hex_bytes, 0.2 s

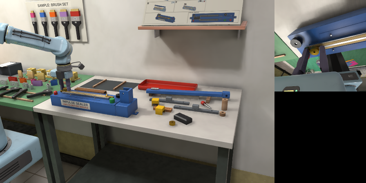R -349 375 1087, 0 100 1, 88 0 -48, 30. Base. Camera 454, -2 35 94, 100 5 0

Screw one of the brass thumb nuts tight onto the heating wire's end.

8537EA8078087FB25B93C800800800
